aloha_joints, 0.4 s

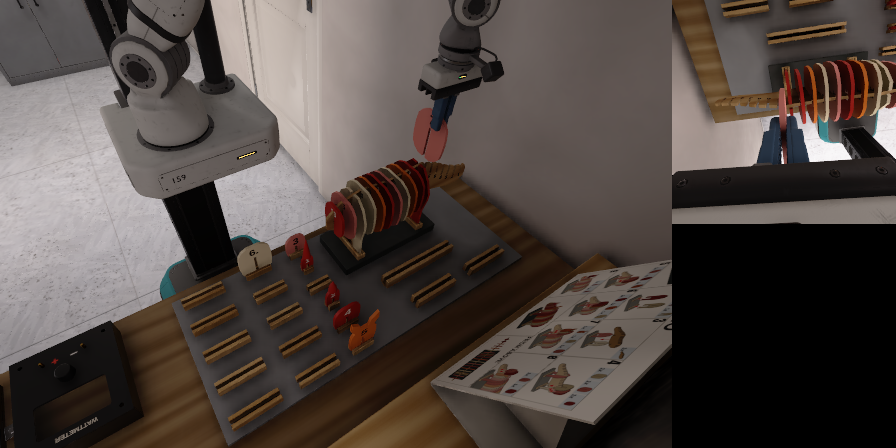R joints -50 32 93 -1 56 54, 428 432 1077, 0 -1 -100, -6 -100 1, 5. Torso joints 591. Base. Camera 853 -107 1495, -55 38 -74, 55 84 3
[-0.869, 0.556, 1.622, -0.010, 0.969, 0.934, 0.05, 0.591, 0.000, 0.000, 0.000]

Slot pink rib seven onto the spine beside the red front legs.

[-0.883, 0.587, 1.604, -0.010, 0.957, 0.905, 0.00, 0.591, 0.000, 0.000, 0.000]
